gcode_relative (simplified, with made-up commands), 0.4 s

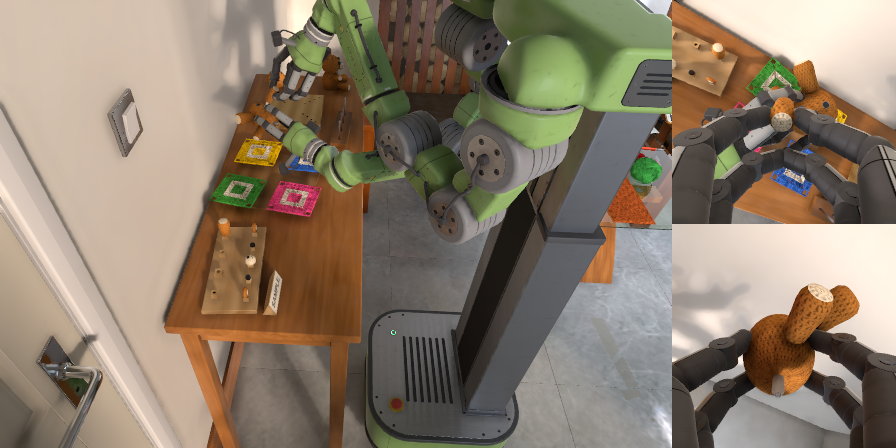R 524 -221 1016, 77 -62 13, 31 54 78, 38, tips 20 -30 145, 18 24 145, -18 22 146, -18 -30 146. L 478 -176 1115, 52 -4 -86, 38 -88 28, 13, tips 18 13 144, 18 -16 145, -18 -4 141, -18 5 141. Base. Camera 319 784 1643, 2 -72 -70, -100 -5 2

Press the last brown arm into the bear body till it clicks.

T1 G91 G1 X-0.2 Y-0.4 Z0.0 A0.0 B0.0 C0.0 S23.4
T2 G91 G1 X-19.5 Y-46.4 Z-13.4 A-1.2 B-2.5 C4.6 S0.4
